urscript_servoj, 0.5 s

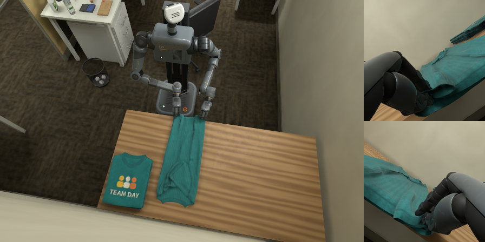R joints 27 19 -83 97 -49 -77 98, 465 106 17, 62 10 -78, 78 8 63, 0, tips 10 48 120, 24 51 125, 6 64 123, -13 53 121. L joints -35 26 -8 125 10 -9 12, 462 290 20, 62 -13 -77, -77 9 -63, 0, tips 16 -38 124, 24 -53 126, 6 -55 124, -13 -48 121. Torso joints 581. Base. Camera 1208 262 1557, -41 -7 -91, -16 99 0
servoj([0.4702, 0.3248, -1.4438, 1.6867, -0.8570, -1.3388, 1.7079]) # right
rq_move(255) # right
set_thumb([0.010, 0.048, 0.120]) # right
set_index([0.024, 0.051, 0.125]) # right
set_middle([0.006, 0.064, 0.123]) # right
set_ring([-0.013, 0.053, 0.121]) # right
servoj([-0.6085, 0.4455, -0.1412, 2.1747, 0.1715, -0.1635, 0.2081]) # left
rq_move(255) # left
set_thumb([0.016, -0.038, 0.124]) # left
set_index([0.024, -0.053, 0.126]) # left
set_middle([0.006, -0.055, 0.124]) # left
set_ring([-0.013, -0.048, 0.121]) # left
set_torso([0.581])
set_base([0.000, 0.000, 0.0000])

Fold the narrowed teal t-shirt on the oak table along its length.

servoj([0.4658, 0.3258, -1.4669, 1.6492, -0.9246, -1.3384, 1.7684]) # right
set_thumb([0.021, 0.072, 0.107]) # right
set_index([0.022, 0.029, 0.115]) # right
set_middle([0.006, 0.060, 0.122]) # right
set_ring([-0.013, 0.054, 0.121]) # right
servoj([-0.6231, 0.4261, -0.1479, 2.1412, 0.1704, -0.0684, 0.1854]) # left
set_thumb([0.022, -0.071, 0.106]) # left
set_index([0.022, -0.029, 0.115]) # left
set_middle([0.006, -0.047, 0.119]) # left
set_ring([-0.012, -0.048, 0.120]) # left
set_base([0.000, 0.000, 0.0002])
